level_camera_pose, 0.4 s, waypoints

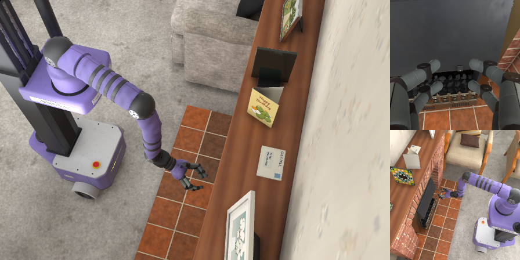R 38 1696 663, 82 48 -31, -35 0 -94, 40, tips 19 -28 147, 18 28 146, -18 28 146, -18 -28 146. Camera 2273, 1 88 48, 100 -1 0
R510924416582548469465500406040t500500500i500500500m500500500r500500500

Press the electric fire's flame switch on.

R511939410587537467464500407040
